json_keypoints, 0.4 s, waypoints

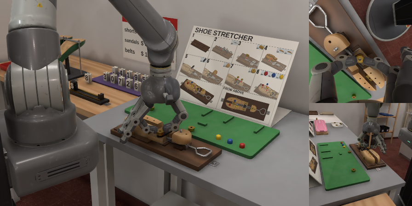R 407 33 51, 0 0 -100, -91 40 0, 13, tips 0 -21 157, 30 109 169, 0 16 159, -30 109 169. Camera -159 -745 547, 53 75 -39, 82 -57 1
{"arm": {"points": [406.8, 32.9, 171.2, 422.1, 26.0, 51.2, 391.4, 39.5, 51.2], "thumb": [0.0, -20.7, 157.4], "index": [30.3, 109.1, 168.6], "middle": [0.0, 16.1, 158.9], "ring": [-30.3, 109.5, 169.2]}}

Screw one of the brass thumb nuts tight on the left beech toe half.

{"arm": {"points": [406.0, 31.4, 170.5, 425.1, 33.9, 50.5, 387.1, 28.2, 50.5], "thumb": [0.0, -23.7, 157.4], "index": [30.3, 112.9, 166.7], "middle": [0.0, 18.1, 158.9], "ring": [-30.3, 110.6, 168.1]}}
